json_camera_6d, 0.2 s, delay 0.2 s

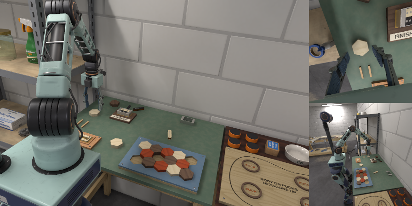R -332 14 1224, -8 88 46, 96 20 -22, 72. Base. Camera 657, 8 -88 -47
{"arm": {"position": [-0.332, 0.014, 1.224], "rotation": [0.283, -0.423, 0.861, 0.956, 0.200, -0.216], "gripper": 0.072}, "base": [0.000, 0.000, 0.000]}

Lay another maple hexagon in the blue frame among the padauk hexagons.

{"arm": {"position": [-0.331, 0.027, 1.234], "rotation": [0.284, -0.423, 0.861, 0.956, 0.200, -0.217], "gripper": 0.072}, "base": [0.000, 0.000, 0.000]}
